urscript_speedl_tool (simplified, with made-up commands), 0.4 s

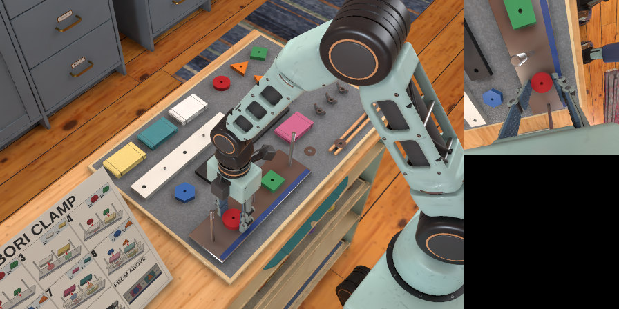R 8 1019 630, 0 100 0, 75 0 -66, 50. Base. Camera 1064, 0 79 62, 100 0 0

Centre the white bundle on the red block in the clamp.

speedl(in_tool([0.000, 0.000, -0.010, 0.00, 0.00, 0.00]), a=5)
rq_move(124)
set_base([0.000, 0.000, 0.000])
